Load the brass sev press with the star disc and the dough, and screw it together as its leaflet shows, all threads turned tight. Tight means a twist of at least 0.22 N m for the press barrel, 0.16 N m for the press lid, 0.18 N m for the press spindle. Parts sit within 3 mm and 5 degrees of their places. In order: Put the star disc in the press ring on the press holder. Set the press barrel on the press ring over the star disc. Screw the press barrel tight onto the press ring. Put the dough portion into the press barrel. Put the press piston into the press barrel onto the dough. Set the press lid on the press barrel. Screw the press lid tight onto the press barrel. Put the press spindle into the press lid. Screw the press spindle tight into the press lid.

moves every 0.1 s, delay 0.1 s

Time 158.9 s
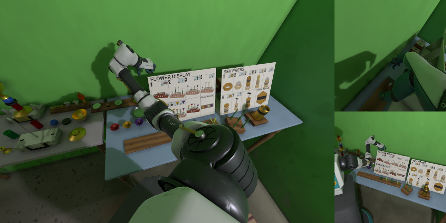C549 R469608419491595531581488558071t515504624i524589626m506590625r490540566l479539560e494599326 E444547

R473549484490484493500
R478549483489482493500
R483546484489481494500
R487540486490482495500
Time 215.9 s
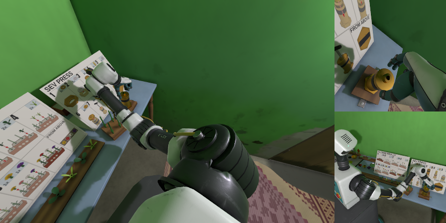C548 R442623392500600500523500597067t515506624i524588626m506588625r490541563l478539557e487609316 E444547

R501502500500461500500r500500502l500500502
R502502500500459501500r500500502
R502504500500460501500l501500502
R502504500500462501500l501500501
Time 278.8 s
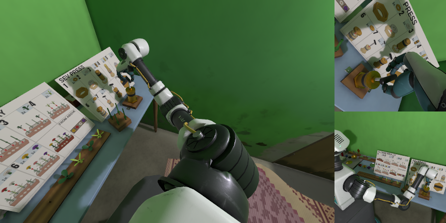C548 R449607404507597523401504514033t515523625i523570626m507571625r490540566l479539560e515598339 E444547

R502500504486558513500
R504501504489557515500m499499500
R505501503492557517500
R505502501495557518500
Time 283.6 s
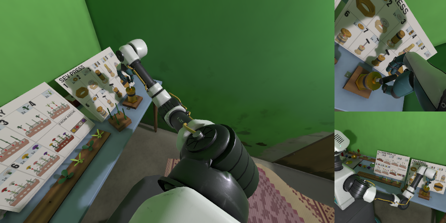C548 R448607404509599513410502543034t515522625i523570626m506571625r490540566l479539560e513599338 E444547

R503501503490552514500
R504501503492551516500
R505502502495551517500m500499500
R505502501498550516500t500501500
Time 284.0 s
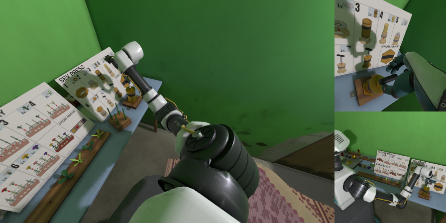C548 R448607405491600498461498592034t515522625i523570626m506571625r490540566l479539560e510603334 E444547

R504502500500539512500
R503502500500528508500t500502499
R503502500500521505500
R503501500501520504500m500498499
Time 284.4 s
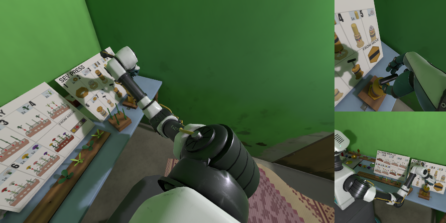C548 R448607405477597506508496600033t514523625i523570626m506571625r490540566l479539560e505607329 E444547

R502501500502520504500
R502502499502519503500t501501500
R502502499502519503500
R502501499501519503500
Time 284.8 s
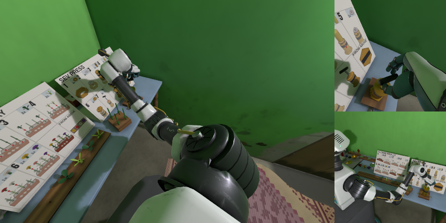C548 R449607405475596515538495592033t515523624i523570626m506571625r490540566l479539560e499608326 E444547

R502501500501519502500m500498500
R502501500501519501500
R502501500502520501500
R502502500501520501500t502501500
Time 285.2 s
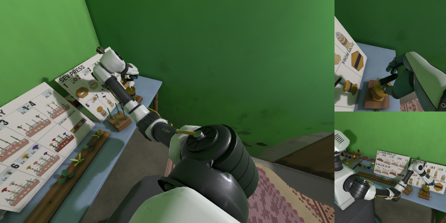C548 R449607406477595524561495579033t514523624i523570626m506571625r490540566l479539560e492606323 E444547

R501502500501520501500m500498500
R501501500500519500500
R501501500500519500500t502502500
R502501500500519500500
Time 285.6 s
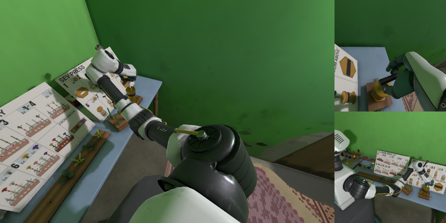C548 R449607406484594530580494559033t515523624i523570626m506570626r490540566l479539560e485602322 E444547

R502502500499519500500
R501502500498518500500
R501501501499512500500
R502501500
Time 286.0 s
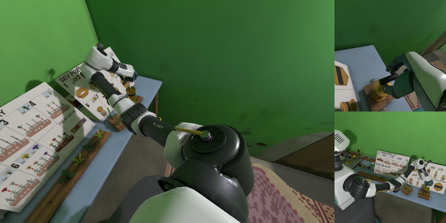C548 R449607406492594532592495539033t515523624i523570626m507570626r490540566l479539560e479594324 E444547

R503501500500501500500m500499499
hold
hold
R502501500500492500500
R503499500501483500500
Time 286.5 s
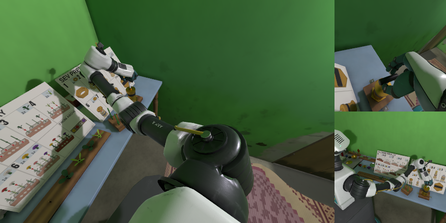C548 R449607406493594532593495535032t515523624i523570626m507570625r490540566l479539560e478593324 E444547

R504496501500470501500m499500500
R504492501499459501500t500499500m500501500
R504489502498450499500t499499500
R503488502497445496500
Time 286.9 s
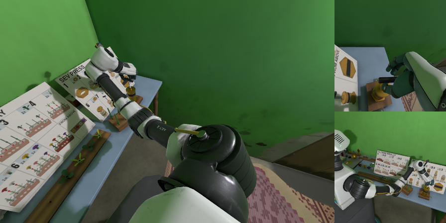C548 R449605406481594527573495568031t516524624i523570626m506570625r490540566l479539560e487602323 E444547

R501489502496442491500
R499493502496441487500
R499497501498440484500
R499500500500440482500
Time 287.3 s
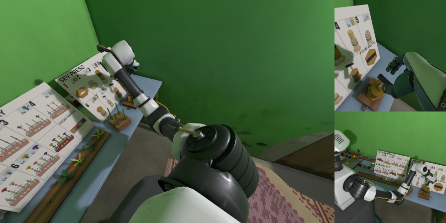C548 R448601405480598505503496600032t515524624i523570626m507570625r490540566l479539560e502604331 E444547

R499501498505441482500
R500502497509442483500
R502502496512441486500
R503503496514441489500
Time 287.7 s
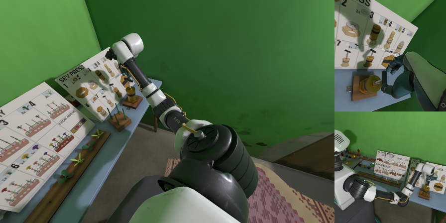C548 R448600405502600502435500576032t515524624i523570626m507570625r490540566l479539560e508598337 E444547

R505504497514441494500
R506506498512441497500
R508509500509443500500
R508512501506445501500
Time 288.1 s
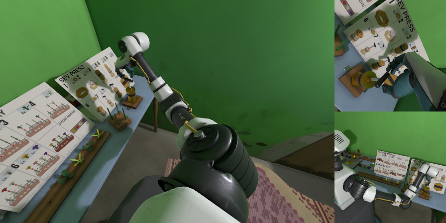C548 R449601404503596528400505494032t515524624i523570626m507570625r490540566l479539560e515594341 E444547

R506513501503452502500
R504514501500463501500
R503512501499476500500
R503508500499488500500
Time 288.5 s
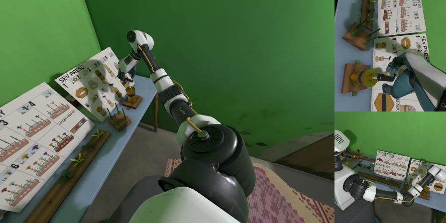C548 R450606404482594529425506434032t515524624i523570626m507570625r490540566l479539560e512586345 E444547

hold
hold
hold
R501502500501512500500
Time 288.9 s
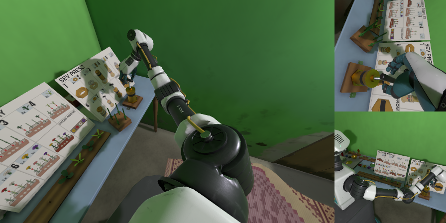C548 R450607404479594526433505426032t515524624i523570626m507570625r490540566l479539560e509583345 E444547

R499502499501524500500
R499502498500530500500
R499501498499530500500
R500501499499525500500
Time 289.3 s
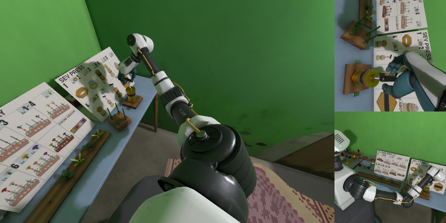C548 R449608404487594531416506446032t515524624i523570626m507570625r490540566l479539560e515590343 E444547

R500501500499519500500
R500501500498515500500
R501501500498515501500
R501501501498515501500
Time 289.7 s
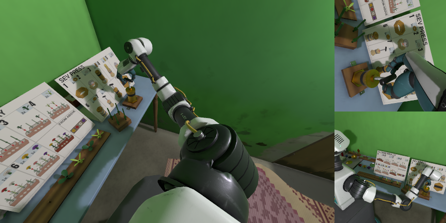C548 R449607404497595532404506473034t514522624i523570626m507571625r490540566l479539560e518594341 E444547

R501501501498515500500m499499501
R501501501497515500500t504502500
R501502501497514500500
R501502502498511500500t505503500m498498500
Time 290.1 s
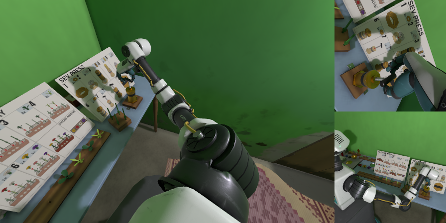C548 R449607404502596528400504493035t512521624i523570626m507572626r490540566l479539560e517597340 E444547

R502502501499508500500t505504500
R502502501499506500500t504504500
R502502500499505500500
R502501500499505500500
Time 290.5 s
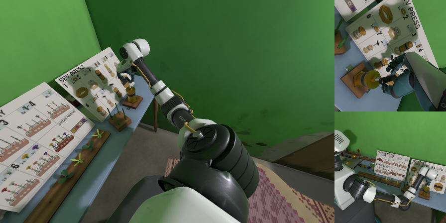C548 R449607404506596526400504505032t517523625i523570626m505571626r490540566l479539560e516597339 E444547

R501501500499505501500
R501502501498509501500t500502500
R501502501497512501500t500502499m501498499
R501501501496514501500
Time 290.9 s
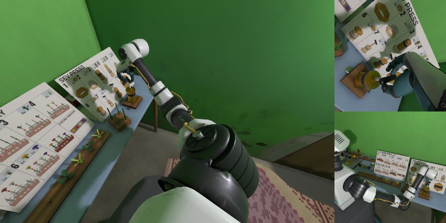C548 R448607404507597523401504514033t516523625i523570626m505571626r490540566l479539560e515598339 E444547

R502501502496515502500
R502501502497515502500
R502501501497515502500
R503501501497512501500t506506500
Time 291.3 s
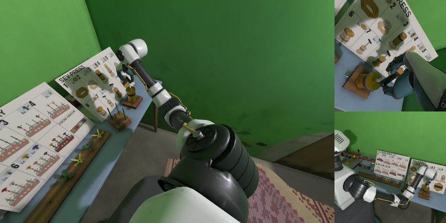C548 R448607404509598517405503532035t511521624i523570626m507572625r490540566l479539560e513599338 E444547

R502501500500499500500t508506500m498497500
Rt511507500m498496500
Rt512507499m498496500
Rt511508499m498496500
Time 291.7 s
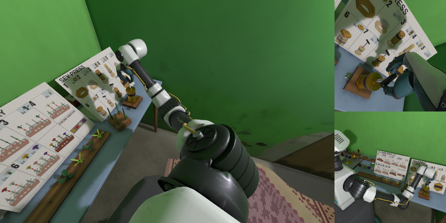C548 R448607404508598515406503535036t510521625i523570626m507572625r490540566l479539560e513599338 E444547

Rt512508499
Rt513506499i500502500m497497500
R502501500500494500500t513502499i500506500m497502499
R503501500500483500500t514502499m497503499
R503496500500483500500t514501499m498504500
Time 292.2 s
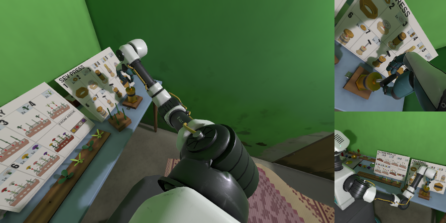C548 R448607404508598516405503531037t512520624i523573626m506572625r490540566l479539560e513599338 E444547

R502489500499491500500t511501499m499503500
R501480499t507501499m499502500
R501473499500501501500t502500500m501501500
R503466504504510506500t494498501m502500500
